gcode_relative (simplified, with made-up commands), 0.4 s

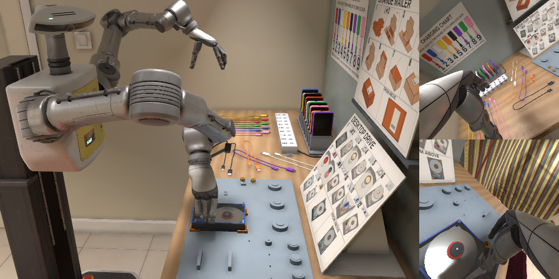R 510 -217 51, 0 -3 -100, 21 -98 3, 12, tips 16 31 122, 18 71 124, 7 47 79, -11 44 71. L 451 419 335, 0 0 -100, -100 0 0, 104, tips 9 10 133, 25 -112 135, 6 -113 135, -11 -113 131. Base. Camera 605 -1133 662, -9 92 -38, 100 9 -2

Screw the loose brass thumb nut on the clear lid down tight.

T1 G91 G1 X1.8 Y-0.3 Z0.4 A0.1 B0.0 C50.8 S12.0
T2 G91 G1 X0.1 Y-0.5 Z0.1
